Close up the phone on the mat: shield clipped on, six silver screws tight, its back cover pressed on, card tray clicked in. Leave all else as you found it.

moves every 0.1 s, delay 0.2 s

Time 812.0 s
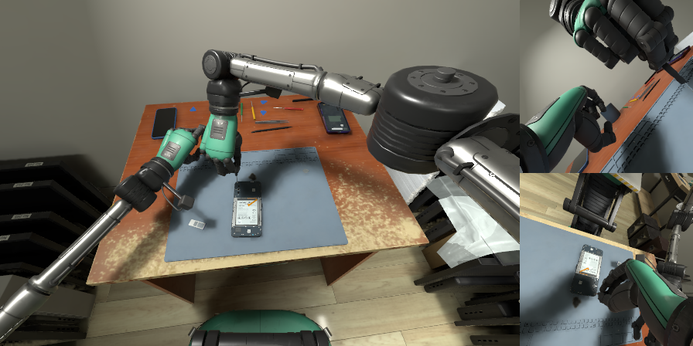C552 R487599332513598515470518406000t516537624i521550622m504548619r491533567l481534562e547535297 L463605355525564573463576446010t517471607i518435608m507456574r490459565l479460559e403586234 E500544

hold
R500500500500502500500
R500500500500504500500
hold
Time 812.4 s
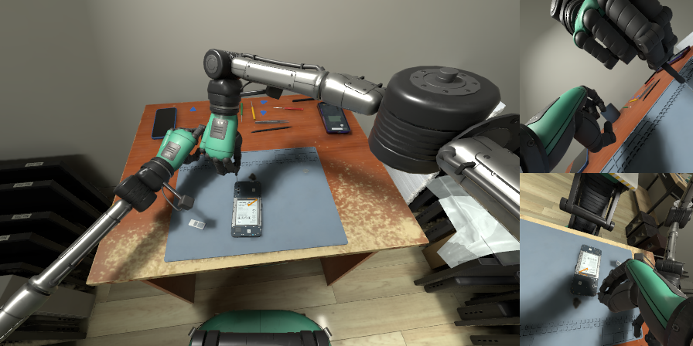C552 R487599332514598514466518408000t516537624i521550622m504548619r491533567l481534562e548536297 L463605355525564573463576446010t517471607i518435608m507456574r490459565l479460559e403586234 E500544

hold
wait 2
R500501500
hold
hold
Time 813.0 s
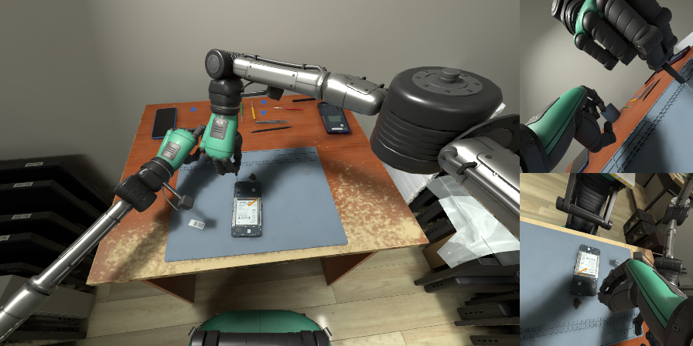C552 R487599332514598514464518408000t516537624i521550622m504548619r491533567l481534562e548536297 L463605355525564573463576446010t517471607i518435608m507456574r490459565l479460559e403586234 E500544

hold
R500501499
hold
hold
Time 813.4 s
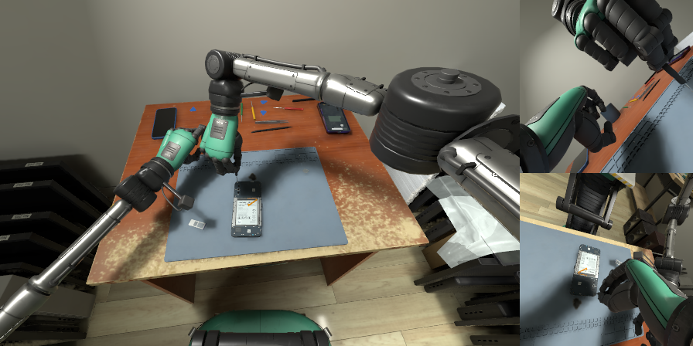C552 R487599332514598514464518408000t516537624i521550622m504548619r491533567l481534562e548536297 L463605355525564573463576446010t517471607i518435608m507456574r490459565l479460559e403586234 E500544

R500501500500501500500
R500501500500504500500
R500500500500508500500
R500500500500511500500
R500501500500514500500
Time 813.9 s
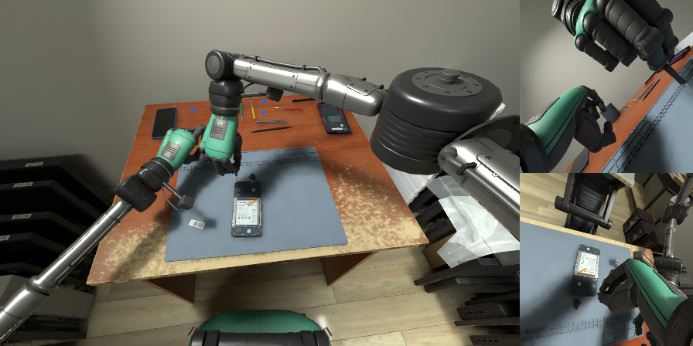C552 R487599331515598513460518410000t516537624i521550622m504548619r491533567l481534562e549536298 L463605355525564573463576446010t517471607i518435608m507456574r490459565l479460559e403586234 E500544

R500500500500515500500
R499500500500516500500e512498501
R499500500500516501500
R500500501500516500500
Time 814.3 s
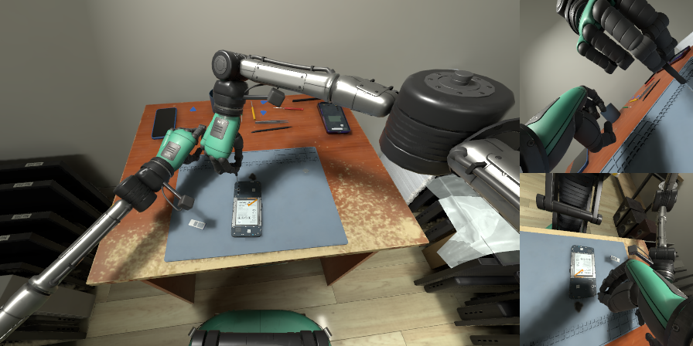C552 R487599331517598511445518419000t516537624i521550622m504548619r491533567l481534562e553536298 L463605355525564573463576446010t517471607i518435608m507456574r490459565l479460559e403586234 E500544

R500500500500515500500
R499500500500515500500
R499500500500516501500
R500500501500516500500
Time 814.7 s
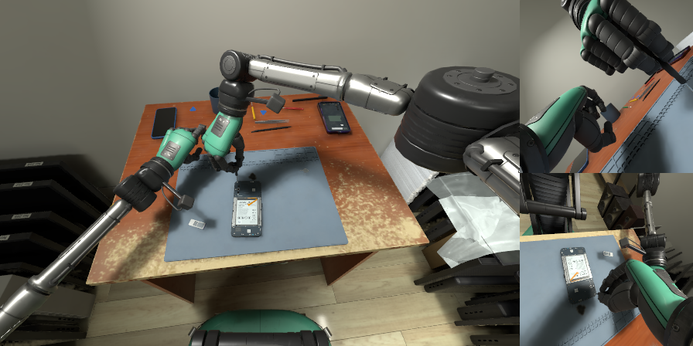C553 R487599331519598506427519435000t516537624i521550622m504548619r491533567l481534562e558536298 L463604355525564573463576446010t517471607i518435608m507456574r490459565l479460559e403586234 E500544

R500500501500515500500
R499500500500515500500e510496499
R499500500500513500500
R500500500500510500500
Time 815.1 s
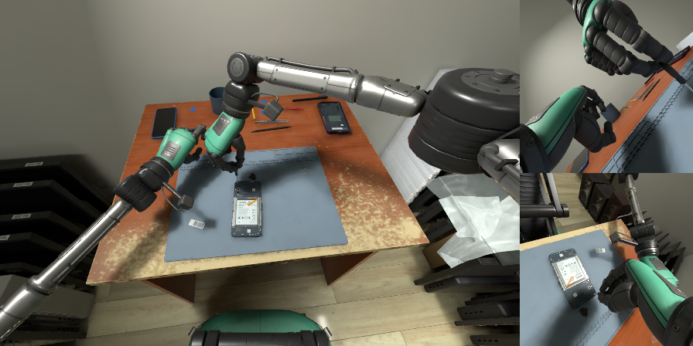C553 R486599331520598502414518452000t516537624i521550622m504548619r491533567l481534562e563536298 L463604355525564573463576446010t517471607i518435608m507456574r490459565l479460559e403585234 E500544

R500500500500506501500
hold
hold
hold
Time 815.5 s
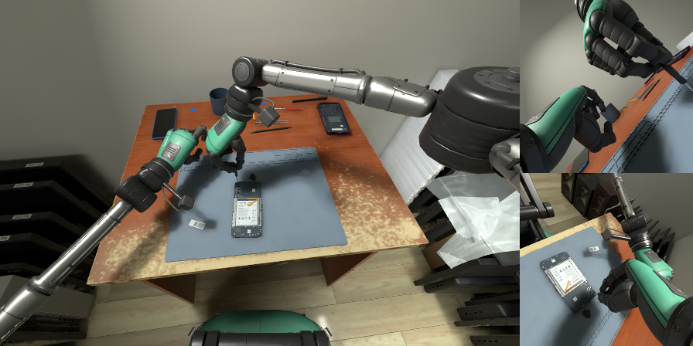C552 R486599331519598500410518461000t516537624i521550622m504548619r491533567l481534562e565536298 L463605356525564573463576446010t517471607i518435608m507456574r490459565l479460559e403586234 E500544

R500500500500504500500
R500500501500509499500
R500500501500514500500
R500500501500516500500
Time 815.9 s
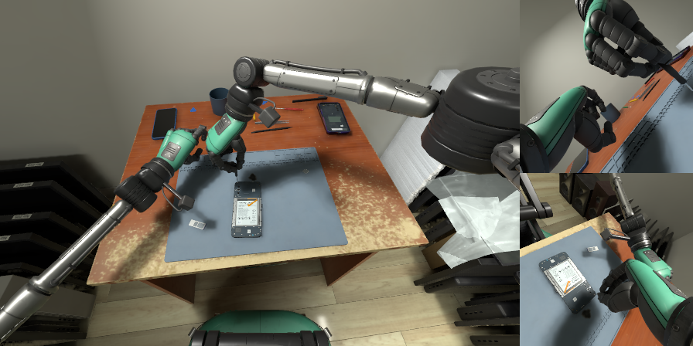C552 R486599331519598499408518464000t516537624i521550622m504548619r491533567l481534562e566535297 L463605356525564573463576446010t517471607i518435608m507456574r490459565l479460559e403586234 E500544

R501500501500518500500
R500500500500518500500e511493499
R500500500500518500500
R500500500500518500500
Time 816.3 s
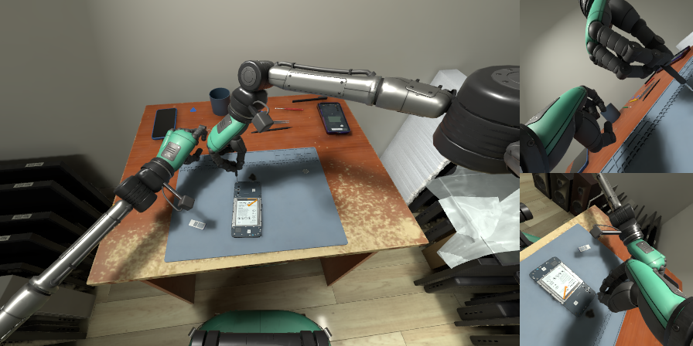C552 R486599332519598495403518486000t516537624i521550622m504548619r491533567l481534562e570534297 L463605356525564573463576446010t517471607i518435608m507456574r490459565l479460559e403586234 E500544

R500500501500518500500
R500500501500518500500
R500500501500515500500
R500500500500512500500
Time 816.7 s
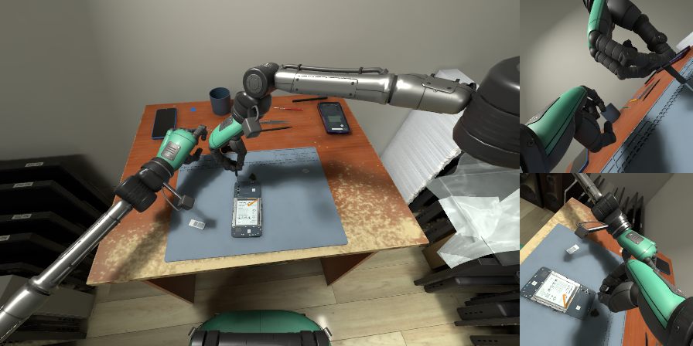C552 R486599331517598490402518511000t516537624i521550622m504548619r491533567l481534562e574531296 L463605355525564573463576446010t517471607i518435608m507456574r490459565l479460559e403586234 E500544

R500500500500507500500
hold
hold
R500499500500501500500
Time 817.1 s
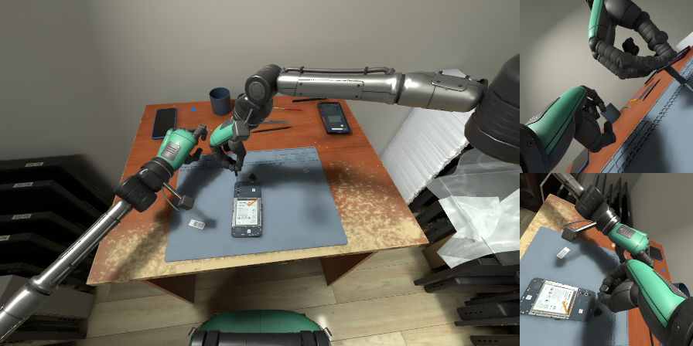C552 R486599332516598488405518525000t516537624i521550622m504548619r491533567l481534562e575530296 L463605355525564573463576446010t517471607i518435608m507456574r490459565l479460559e403586234 E500544

R500498500
R500497500500497500500e499497500
R500497499500491500500e497499501
R500498499499481500500
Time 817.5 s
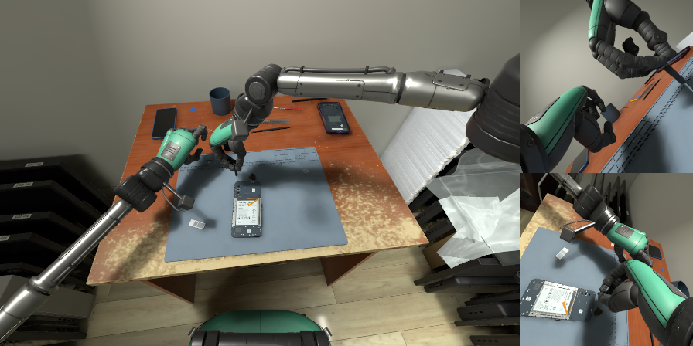C552 R486599332516598488405518526000t516537624i521550622m504548619r491533567l481534562e575530296 L463605355525564573463576446010t517471607i518435608m507456574r490459565l479460559e403586234 E500544

R500499498499471500500
R500499498500459500500
R501500498500449500500e469510504
R501500498500444500500
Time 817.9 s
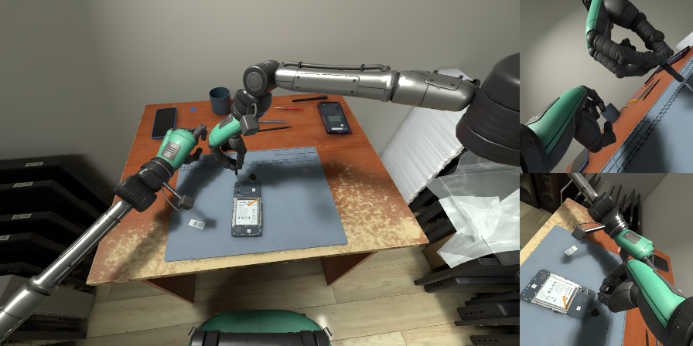C552 R486598331519598494403519488000t516537624i521550622m504548619r491533567l481534562e570533297 L463605356525564573463576446010t517471607i518435608m507456574r490459565l479460559e403586234 E500544

R501500498500443501500
R501500499500443501500e456501500
R502500499500444500500
R501499499501452500500
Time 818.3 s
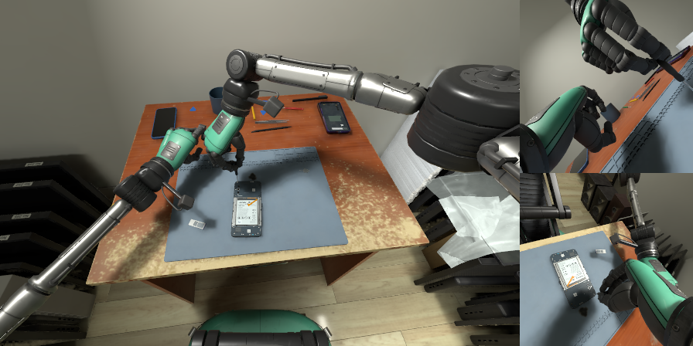C553 R487598331517598509439518423000t516537624i521550622m504548619r491533567l481534562e554536298 L463604355525564573463576446010t517471607i518435608m507456574r490459565l479460559e403586233 E500544

R501500499501462500500
hold
R501501501500495499500
R500501501500504499500
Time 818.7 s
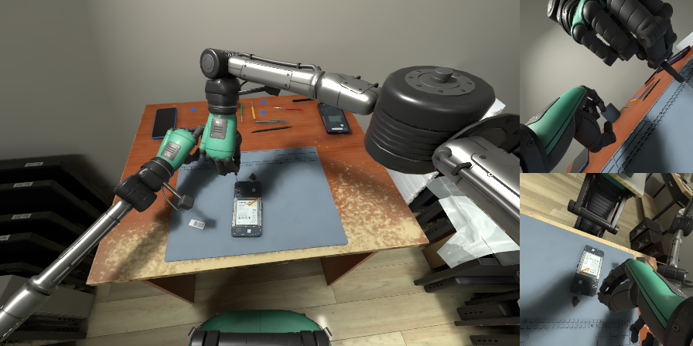C552 R487598332510598516486518403000t516537624i521550622m504548619r491533567l481534562e544535297 L463605355525564573463576446010t517471607i518435608m507456574r490459565l479460559e403586234 E500544

R500501500500506499500
R500500500500505500500
hold
hold
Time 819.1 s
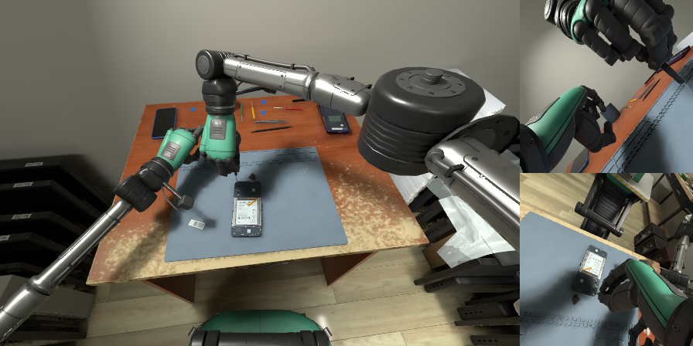C552 R487598332512598516482518403000t516537624i521550622m504548619r491533567l481534562e544536297 L463605355525564573463576446010t517471607i518435608m507456574r490459565l479460559e403586233 E500544

R500500499500502500500
R500501499500504500500
hold
R500500500
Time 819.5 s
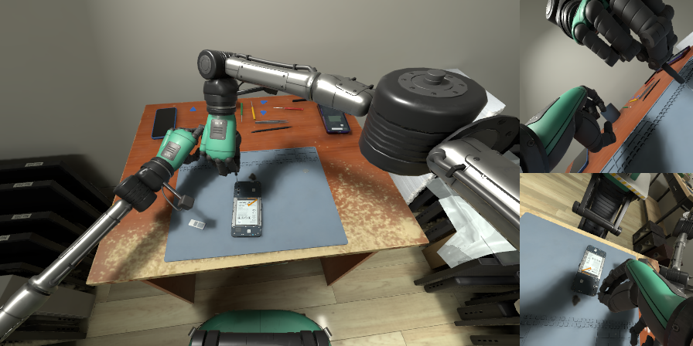C552 R487599332512598515479518404000t516537624i521550622m504548619r491533567l481534562e545536297 L463605355525564573463576446010t517471607i518435608m507456574r490459565l479460559e403586234 E500544

hold
hold
hold
R500499500500502500500
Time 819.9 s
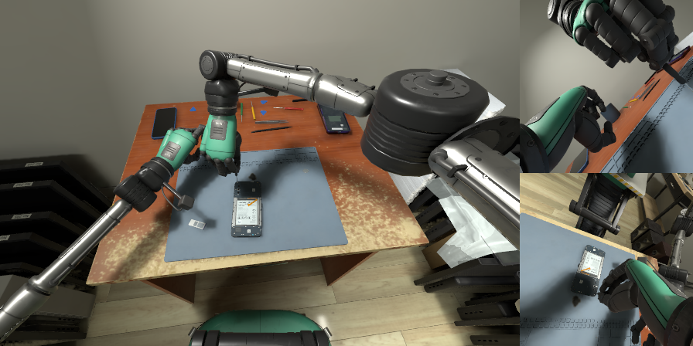C552 R487599332512598515477518404000t516537624i521550622m504548619r491533567l481534562e545536297 L463605355525564573463576446010t517471607i518435608m507456574r490459565l479460559e403586234 E500544

R500499500500504500500e502496501
hold
R500500499
hold
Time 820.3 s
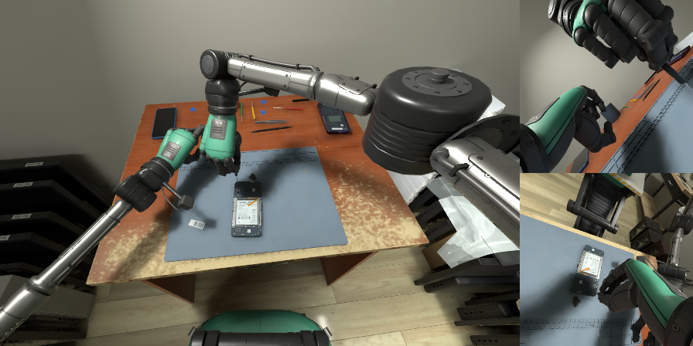C552 R487599332513598515474518405000t516537624i521550622m504548619r491533567l481534562e546535297 L463605355525564573463576446010t517471607i518435608m507456574r490459565l479460559e403586234 E500544

R500500500
hold
hold
R500499500500502500500
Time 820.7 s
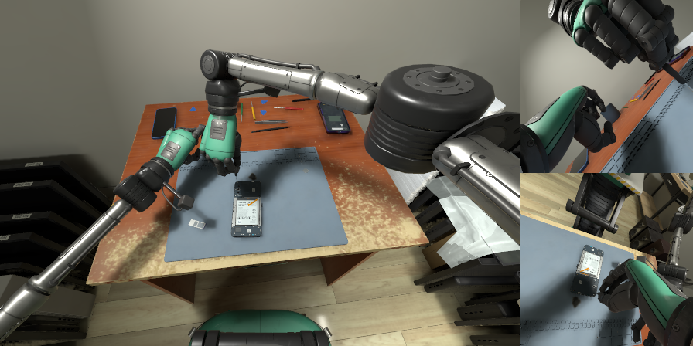C552 R487599332513598515474518405000t516537624i521550622m504548619r491533567l481534562e546535297 L463605355525564573463576446010t517471607i518435608m507456574r490459565l479460559e403586234 E500544

R500500500500504500500
R500500500
hold
hold
